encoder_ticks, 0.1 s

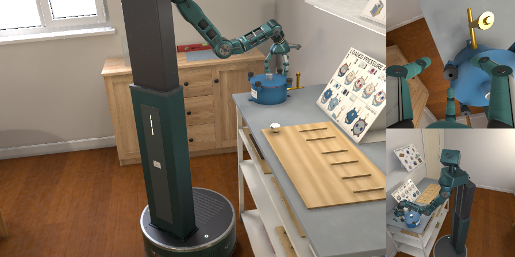R joints 39 29 83 22 -78 146, 502 -284 119, 0 0 -100, -100 5 0, 90, tips 0 -53 152, 46 26 152, -46 27 153. Torso joints 796. Base. Camera -1265 -1184 782, 68 58 -45, 62 -78 -8
2487,2375,2987,2304,1158,3713,90,0,-53,152,46,26,152,-46,27,153,796,0,0,2048

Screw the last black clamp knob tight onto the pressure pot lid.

2512,2418,2911,2432,1063,3465,73,0,-43,152,37,21,152,-37,21,153,796,0,0,2048
